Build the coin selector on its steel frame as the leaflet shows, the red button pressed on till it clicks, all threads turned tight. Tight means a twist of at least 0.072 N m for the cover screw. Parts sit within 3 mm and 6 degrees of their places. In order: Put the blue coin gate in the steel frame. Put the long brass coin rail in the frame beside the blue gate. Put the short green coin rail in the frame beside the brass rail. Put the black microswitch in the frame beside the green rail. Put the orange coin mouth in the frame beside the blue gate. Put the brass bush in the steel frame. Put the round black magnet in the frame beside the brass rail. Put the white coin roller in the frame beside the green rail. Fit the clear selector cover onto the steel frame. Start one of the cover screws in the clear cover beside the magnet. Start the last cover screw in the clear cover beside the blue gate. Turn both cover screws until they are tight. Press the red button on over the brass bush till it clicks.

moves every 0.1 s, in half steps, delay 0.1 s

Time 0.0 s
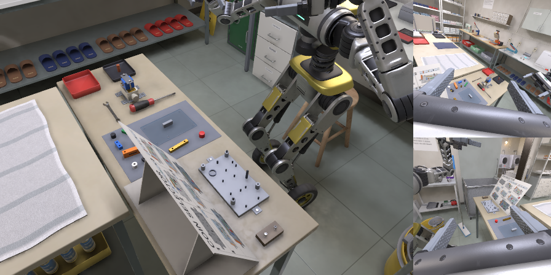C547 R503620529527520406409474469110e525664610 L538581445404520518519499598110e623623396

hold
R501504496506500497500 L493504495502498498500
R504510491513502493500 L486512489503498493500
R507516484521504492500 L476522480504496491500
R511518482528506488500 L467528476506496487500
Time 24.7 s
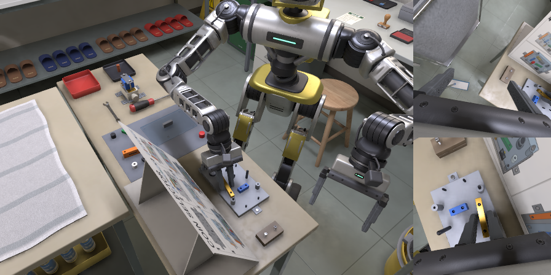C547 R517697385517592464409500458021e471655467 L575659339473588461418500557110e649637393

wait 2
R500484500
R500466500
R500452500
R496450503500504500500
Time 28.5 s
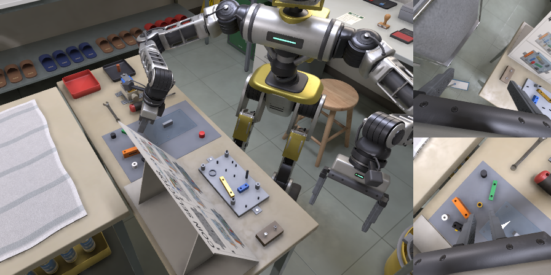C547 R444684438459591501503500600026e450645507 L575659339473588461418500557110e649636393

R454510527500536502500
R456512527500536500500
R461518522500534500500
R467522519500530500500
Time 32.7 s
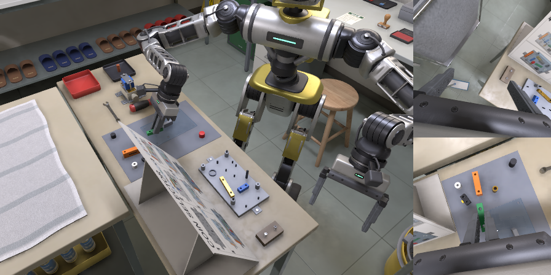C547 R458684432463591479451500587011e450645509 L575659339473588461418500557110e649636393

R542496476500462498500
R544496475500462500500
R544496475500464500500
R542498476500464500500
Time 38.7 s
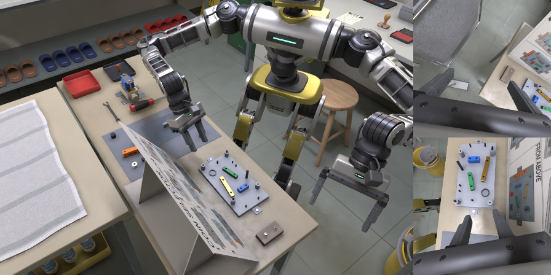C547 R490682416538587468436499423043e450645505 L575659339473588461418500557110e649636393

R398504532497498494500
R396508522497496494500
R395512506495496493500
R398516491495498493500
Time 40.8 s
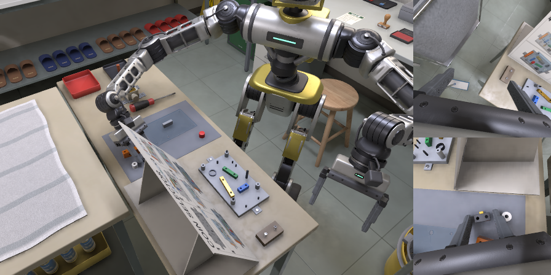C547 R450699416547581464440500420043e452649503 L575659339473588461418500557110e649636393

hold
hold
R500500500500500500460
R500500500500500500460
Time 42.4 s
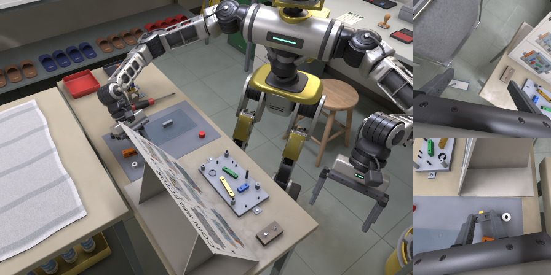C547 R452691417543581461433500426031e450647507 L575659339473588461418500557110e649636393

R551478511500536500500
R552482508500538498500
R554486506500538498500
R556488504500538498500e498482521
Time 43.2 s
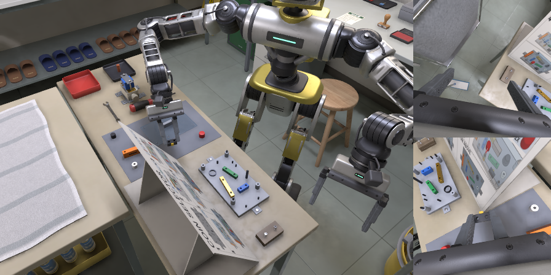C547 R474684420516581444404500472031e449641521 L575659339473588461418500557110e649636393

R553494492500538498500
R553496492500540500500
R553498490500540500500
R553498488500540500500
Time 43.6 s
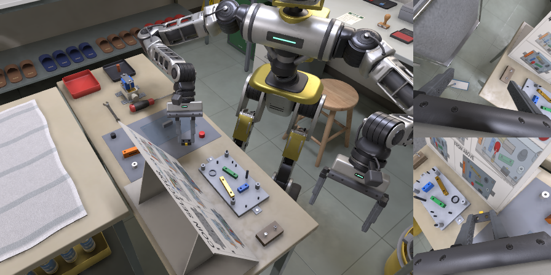C547 R486683418500581441400500500031e450646512 L575659339473588461418500557110e649636393

R553498488500538500500
R552498486500538500500
R552498486500538500500
R552500486500538500500e547518404
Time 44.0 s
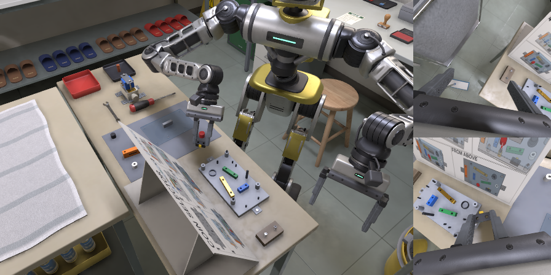C547 R499682415482581444405500531031e459657490 L575659339473588461418500557110e649636393

R552502486500538500500e545496404
R552504484500538500500e549480403
R552506484500538500500e550478411
R552508484502538500500e557478416
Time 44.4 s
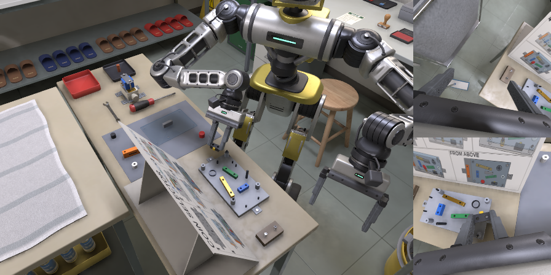C547 R509682412468581450416500554031e466656475 L575659339473588461418500557110e649636393

R552510484500538500500e560472421
R548514485500538500500e558464430
R537526489500530500500e546472451
R524538495500522500500e531486472
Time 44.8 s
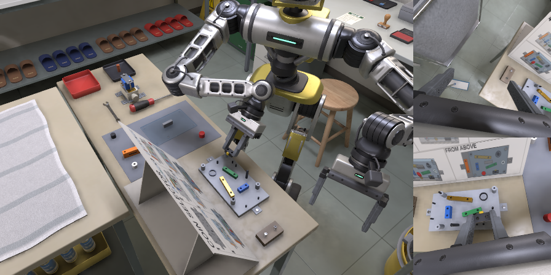C547 R520685409455581461434500575031e479650457 L575659339473588461418500557110e649636393

R512540500500512498500e513488485
R504532499e501486494
R500518500e498492498
R498506500
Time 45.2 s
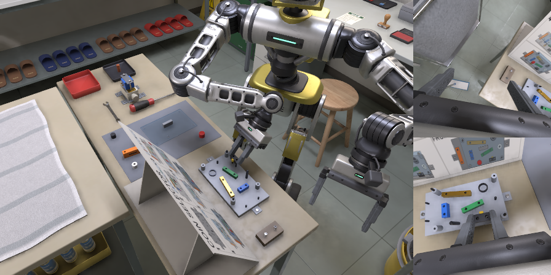C547 R523692408452581466443500582031e483647453 L575659339473588461418500557110e649636393

hold
R500500500
hold
R500502500
R500506502e501490496
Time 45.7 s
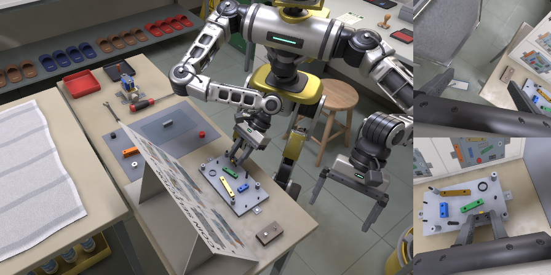C547 R523693408452581466442500582031e483647453 L575659339473588461418500557110e649636393

R498508502e501484494
R500508500e501486494
R500512500e501490496
R500516500e503490495
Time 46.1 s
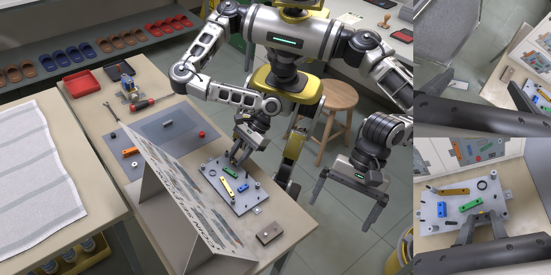C547 R523695408452581466443500582031e482644452 L575659339473588461418500557110e649637393

R500512500e503490495
R500506500e503490495
R500502500e503490495
R500502500500500500500e504496497
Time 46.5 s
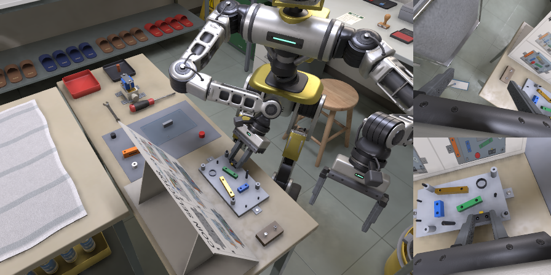C547 R523697408452581466443500582031e483642451 L575659339473588461418500557110e649636393

Re502502500
hold
R500500500500500500510
hold
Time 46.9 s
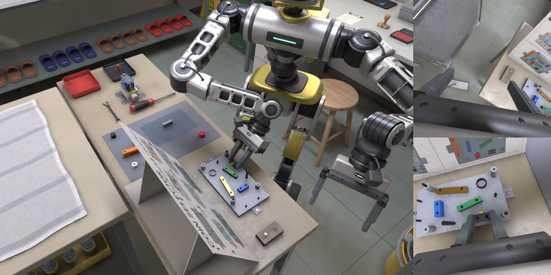C547 R523697408452581466443500582031e483642451 L575659339473588461418500557110e649636393

hold
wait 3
R500484500e499478494
R500466500e498456490
R498452500e498446490
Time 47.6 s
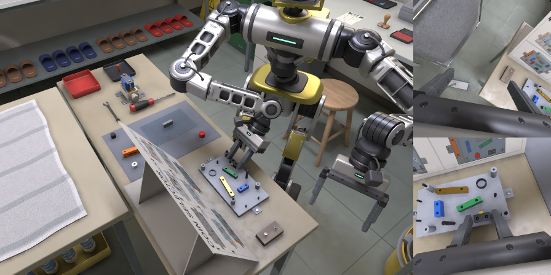C547 R523696408452581466443500582041e483640451 L575659339473588461418500557110e649636393

R493448503500502500489e489438496
R461454511502502498500e470426512
R427466522504504497500e438438538
R406478530503506495500
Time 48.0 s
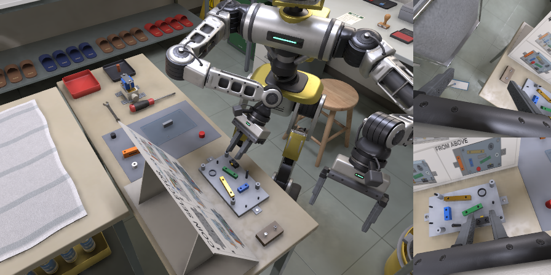C547 R520686409452581466443500582030e480626451 L575659339473588461418500557110e649636393

R400488533503506495500
R398494530503504495500
R397496528503504495500
R397498526503504495500
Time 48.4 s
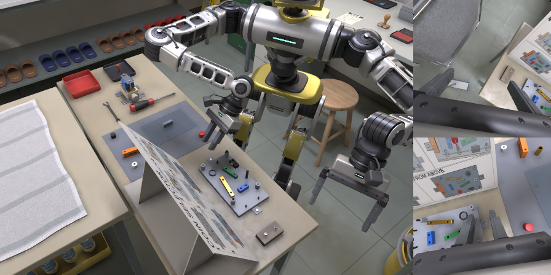C547 R499683416454583470446500584030e463621466 L575659339473588461418500557110e649636393

R396500522503506495500
R394502518503506495500
R393504516503504495500
R395506514503504495500
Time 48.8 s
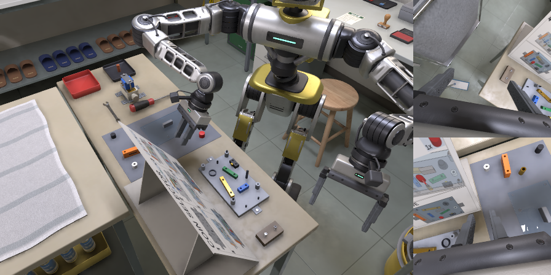C547 R473683421456586474449500586030e450621490 L575659339473588461418500557110e649636393

R396508510503506495500
R395510504503506495500
R396512501503504495500
R406518498502504498500
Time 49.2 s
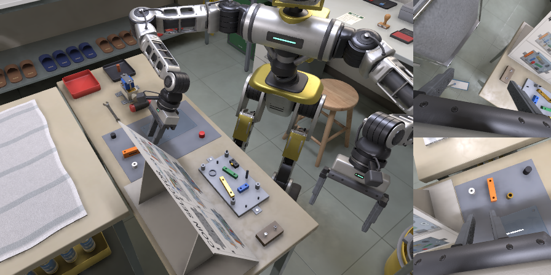C547 R453684423458588477452500588030e447622500 L575659339473588461418500557110e649636393

R420522495502504498500e498504509
R453526497e498502500
R484526499
R500516498
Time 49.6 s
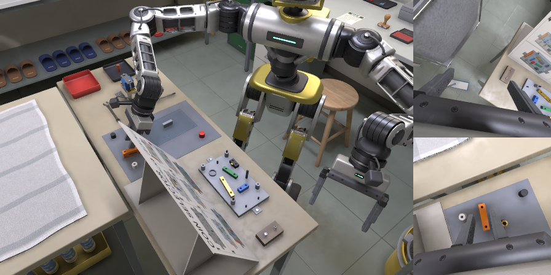C547 R436690422460589480454500589030e447623502 L575659339473588461418500557110e649636393

hold
hold
hold
R502512502
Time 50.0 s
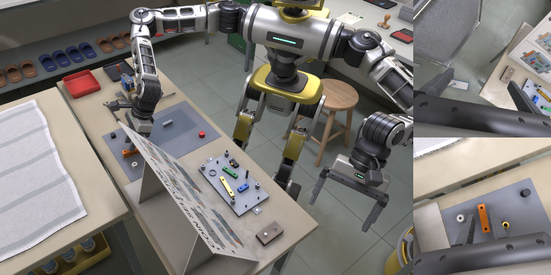C547 R436691422460589480454500589030e447623502 L575659339473588461418500557110e649636393

R502522502
R502528502
R500526502
R500522500
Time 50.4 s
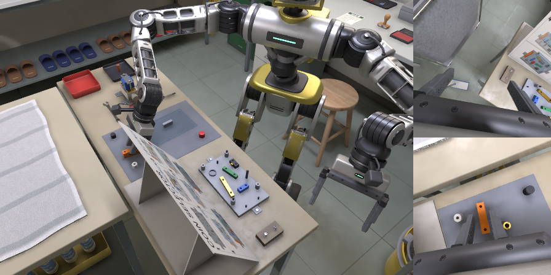C547 R437696422460589480454500589030e447626501 L575659339473588461418500557110e649636393

R500518500
R500510500
R500504500
R500502500
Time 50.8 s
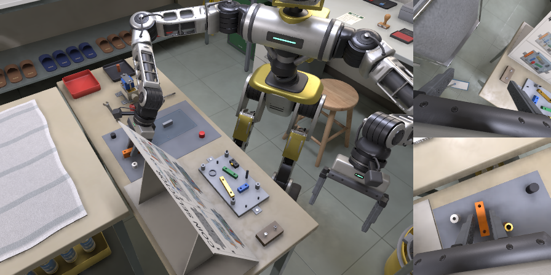C547 R437698422460589480454500589030e447627501 L575659339473588461418500557110e649636393

R500502500500500498470
hold
hold
hold
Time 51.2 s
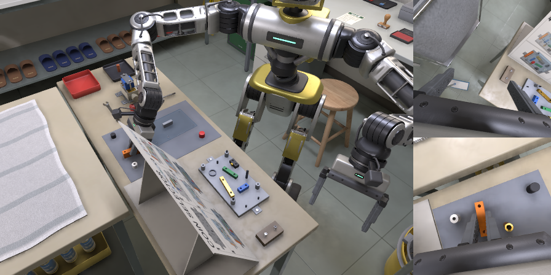C547 R437699422460590479454500589015e447627501 L575659339473588461418500557110e649636393

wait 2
R500482500
R504464501
R525452505
R551452511500498500500
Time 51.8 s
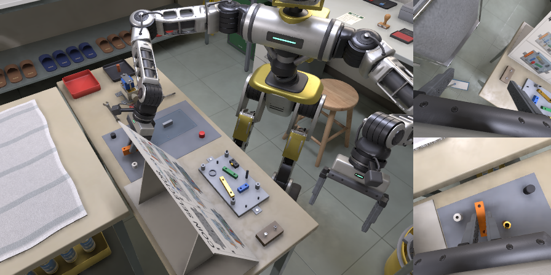C547 R439692423460590479454500589015e447625502 L575659339473588461418500557110e649636393

R578460514e498482500
R598470512500496500500e505482483
R607478504
R609484497502496500500
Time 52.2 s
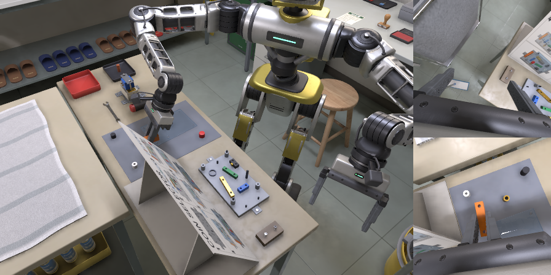C547 R456686425461589478452501588015e447622502 L575659339473588461418500557110e649636393

R607486486
R606488478500496500500
R606490468500496500500e534494410
R603492462500496500500
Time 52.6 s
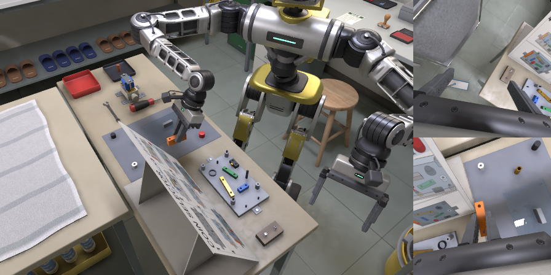C547 R482683421461589477450500586015e452621483 L575659339473588461418500557110e649637393

R599492453
R595494445500496498500
R590496436
R585498431500496500500
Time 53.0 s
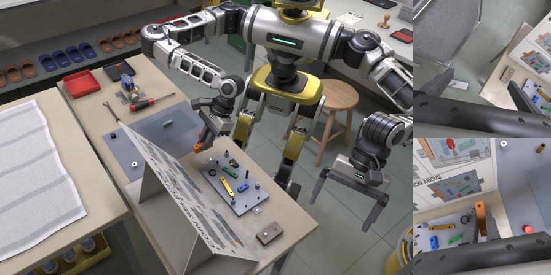C547 R500681411462589477448500585015e461621468 L575659339473588461418500557110e649637393

R581500425500496500500e578502426
R578500420500496498500e583500433
R574502417498496498500
R569506414498494500500
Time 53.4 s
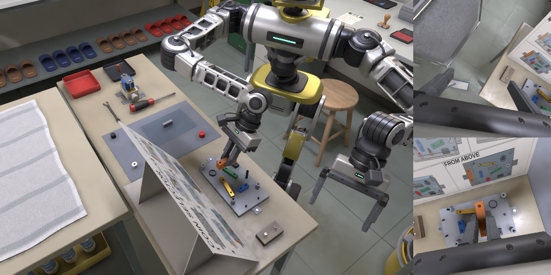C547 R517681394463590477446500584015e478622451 L575659339473588461418500557110e649636393

R564508410
R559514413498496500500
R546530432498496498500
R530542454
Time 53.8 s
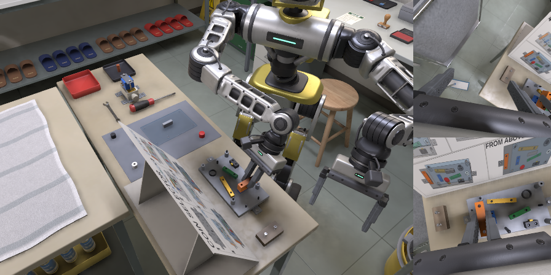C547 R531684376463590476444500583015e499625441 L575659339473588461418500557110e649637393

R512542475
R502532491
R498518498
hold
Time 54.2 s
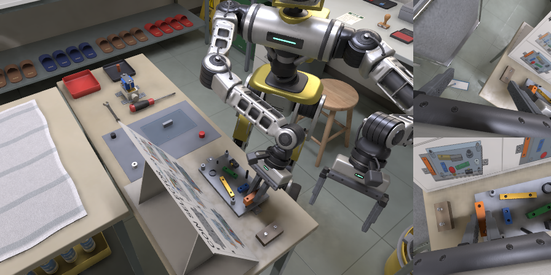C547 R534692372464590475443500582015e507630440 L575659339473588461418500557110e649637393

hold
hold
R500504500
R500506500500498502500
R500508500
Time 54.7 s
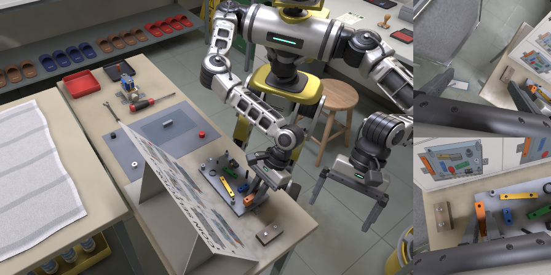C547 R534693372464590474443501582015e507630440 L575659339473588461418500557110e649637393

R500510500
R500514500
R500516500
R500512500
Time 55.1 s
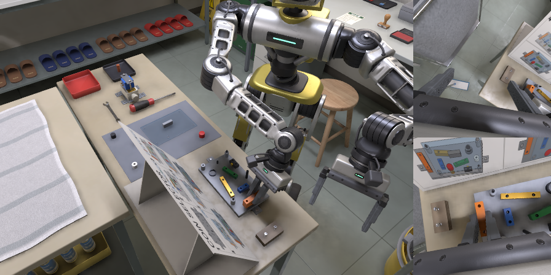C547 R534695372463589474443500582015e508632440 L575659339473588461418500557110e649637393

hold
R500502500
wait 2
R500500500500500500510
hold
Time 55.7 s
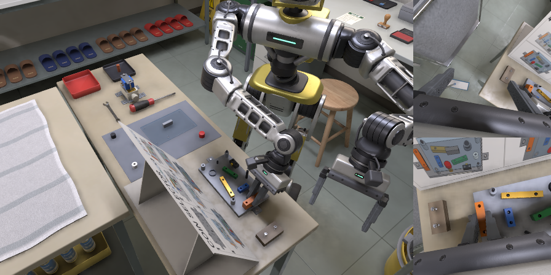C547 R534696372463589474442500582015e508632440 L575659339473588461418500557110e649637393

hold
hold
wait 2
R500484500
R500466500
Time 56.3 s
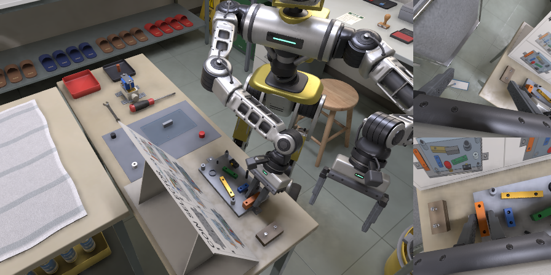C547 R534696372463589474442500582025e508632440 L575659339473588461418500557110e649637393

R494452503
R484450513502498500504
R460460536502496500500
R436474557500492500500
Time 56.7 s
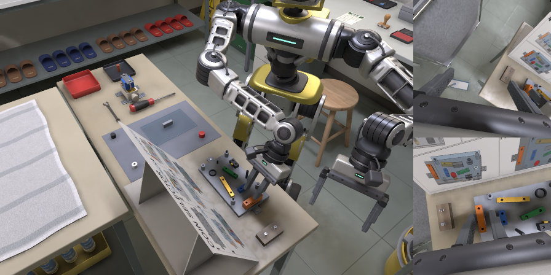C547 R532686374464590474441500581029e504627440 L575659339473588461418500557110e649637393

R419484568500492498500
R416490571502492498500
R418494571502492500500
R416496571502490500500
